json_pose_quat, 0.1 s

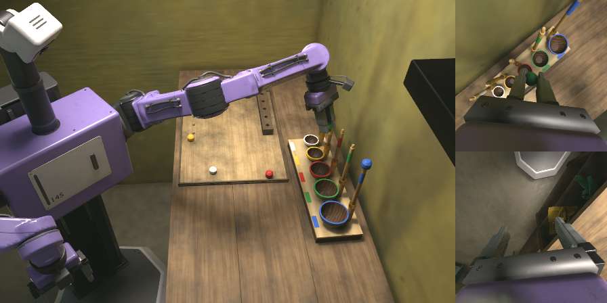R 355 -161 181, 0 0 -100, 0 100 0, 94. L 463 647 263, 40 1 -92, 3 -100 0, 25. Base. Camera 930 -194 1058, -52 49 -70, 68 73 0
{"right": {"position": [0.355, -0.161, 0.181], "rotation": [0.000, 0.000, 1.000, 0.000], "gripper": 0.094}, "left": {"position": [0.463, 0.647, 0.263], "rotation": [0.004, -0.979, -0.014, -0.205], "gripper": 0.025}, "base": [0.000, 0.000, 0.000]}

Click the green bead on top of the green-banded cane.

{"right": {"position": [0.355, -0.161, 0.182]}, "left": {"position": [0.532, 0.643, 0.290], "rotation": [0.006, -0.978, -0.015, -0.209], "gripper": 0.001}}
